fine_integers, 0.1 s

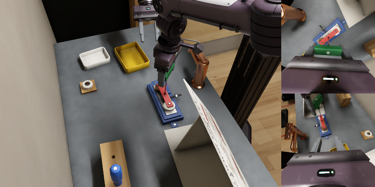R 406 -25 168, 12 74 -66, 99 -16 0, 45. L 398 163 156, 0 0 -100, 65 76 0, 76. Base. Camera 612 704 774, -14 -61 -78, -97 24 -2
40558,-2505,16802,-18678,-15978,-8504,4452,39830,16319,15556,10943,29426,68,7554,0,0,0

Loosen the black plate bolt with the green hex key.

40548,-2491,16750,-18687,-15983,-8486,4452,39859,16413,15296,3421,31202,-53,6586,2,-16,-5
